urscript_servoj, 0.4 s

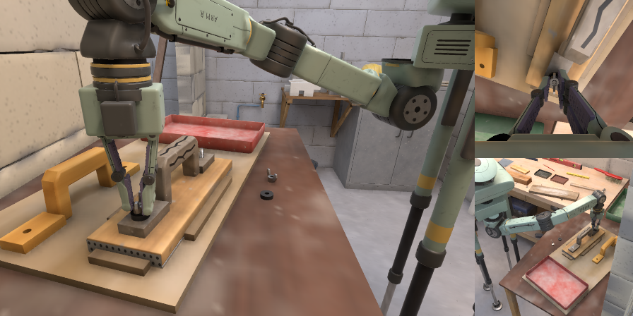R joints -36 111 -97 51 -69 97 140, 536 578 974, 0 0 -100, -80 -60 0, 14. Torso joints 618. Base. Camera 266 811 1169, 42 -82 -38, -88 -47 2
servoj([-0.6205, 1.9329, -1.6994, 0.8860, -1.2094, 1.6990, 2.4390])
rq_move(225)
set_torso([0.618])
set_base([0.000, 0.000, 0.0000])

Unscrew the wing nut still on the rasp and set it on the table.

servoj([-0.6177, 1.9053, -1.6385, 0.8879, -1.2685, 1.7288, 1.5332])
rq_move(254)
set_base([0.000, 0.000, -0.0001])
